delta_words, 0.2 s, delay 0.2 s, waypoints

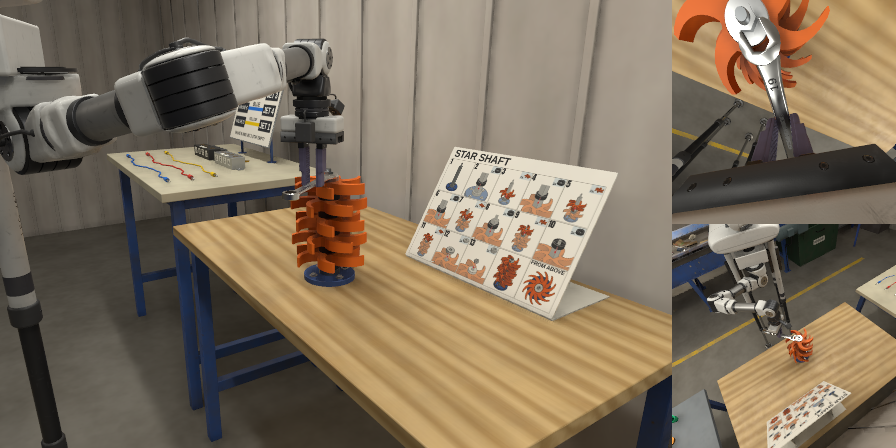R -45 198 960, 0 100 0, 94 0 -33, 19. Base. Camera 446, 0 29 96, 100 0 0

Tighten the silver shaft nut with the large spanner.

R right 1 up 1 away 8 ccw 2 close 18 B500500500
